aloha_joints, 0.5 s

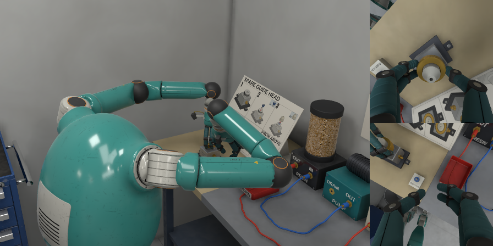R joints 74 59 -43 129 71 -98 156, 433 -138 1032, 41 10 -91, 24 -97 0, 22, tips 0 -20 145, 12 19 146, -12 19 146. L joints 91 31 -67 65 84 -92 -95, 562 64 943, 1 0 -100, 83 55 0, 50, tips 0 34 146, 12 -33 147, -12 -32 147. Torso joints 477. Base. Camera -679 -1024 1868, 63 63 -45, 71 -70 1
[1.588, 0.541, -1.161, 1.136, 1.463, -1.610, -1.650, 0.40, 0.000, 0.034, 0.146, 0.012, -0.033, 0.147, -0.012, -0.032, 0.147, 1.294, 1.024, -0.758, 2.259, 1.246, -1.707, 2.716, 0.18, 0.000, -0.020, 0.145, 0.012, 0.019, 0.146, -0.012, 0.019, 0.146, 0.477, 0.000, 0.000, 0.000]

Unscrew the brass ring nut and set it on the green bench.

[1.582, 0.537, -1.146, 1.134, 1.449, -1.621, -1.369, 0.25, 0.000, 0.015, 0.140, 0.012, -0.018, 0.143, -0.012, -0.018, 0.143, 1.294, 1.024, -0.758, 2.260, 1.247, -1.707, 2.717, 0.18, 0.000, -0.021, 0.146, 0.012, 0.020, 0.147, -0.012, 0.020, 0.147, 0.478, 0.000, 0.000, 0.000]
